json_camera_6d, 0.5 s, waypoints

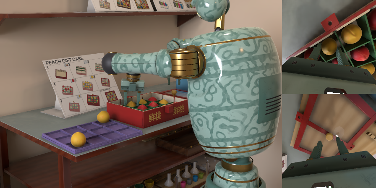R 189 -65 2183, 0 97 23, 100 1 -1, 46. L -46 49 1880, -7 96 28, 100 6 3, 49. Base. Camera 523, 0 -97 -22
{"right": {"position": [0.189, -0.065, 2.183], "rotation": [0.016, -0.225, 0.974, 1.000, 0.007, -0.015], "gripper": 0.046}, "left": {"position": [-0.046, 0.049, 1.880], "rotation": [-0.010, -0.282, 0.959, 0.998, 0.060, 0.029], "gripper": 0.049}, "base": [0.000, 0.000, 0.000]}

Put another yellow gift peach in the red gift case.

{"right": {"position": [0.189, -0.065, 2.182], "rotation": [0.016, -0.225, 0.974, 1.000, 0.007, -0.015], "gripper": 0.046}, "left": {"position": [-0.046, 0.052, 1.880], "rotation": [-0.010, -0.283, 0.959, 0.998, 0.060, 0.029], "gripper": 0.046}, "base": [0.000, 0.000, 0.000]}
